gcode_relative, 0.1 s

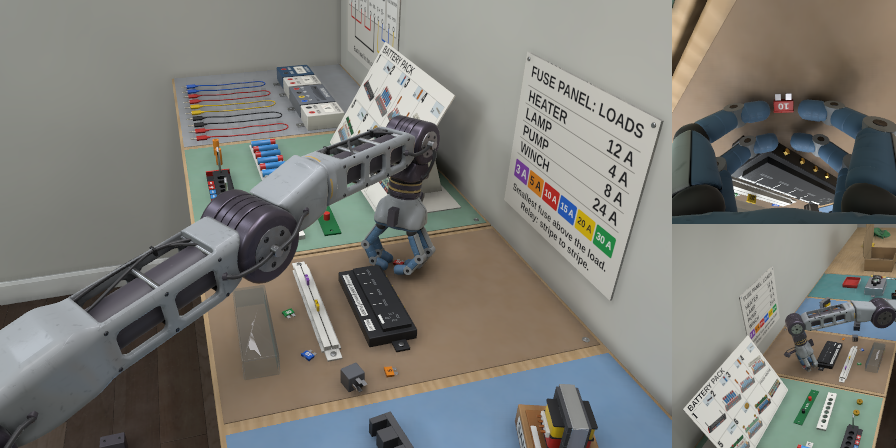R 963 -363 2, -19 5 -98, -24 -97 0, 25, tips 18 -20 130, 18 21 130, -18 14 130, -18 -14 130. Base. Camera 13 -491 681, 83 21 -52, 24 -97 -1

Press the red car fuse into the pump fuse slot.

G91 G1 X0.0 Y0.0 Z0.0 A0.0 B0.0 C0.0 S25.0
